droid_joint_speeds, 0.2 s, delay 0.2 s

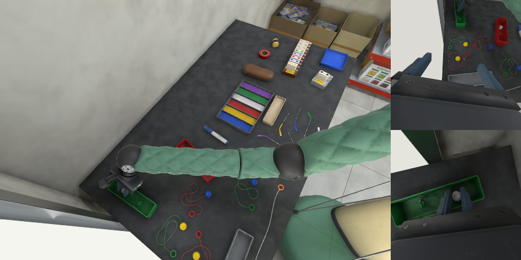R joints 32 8 15 64 16 -73 122, 971 -444 33, 47 16 -87, 58 -79 17, 22. L joints 13 7 -26 110 33 -71 150, 721 -73 177, 44 -64 -63, -86 -50 -10, 110. Torso joints 877. Camera 709 -199 782, -9 -48 -87, -96 27 -5

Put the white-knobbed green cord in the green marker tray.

[-0.01, 0.00, 0.00, 0.01, 0.00, 0.00, 0.00, 0.92, 0.00, 0.00, 0.00, 0.00, 0.00, 0.00, 0.00, 0.00, 0.000]
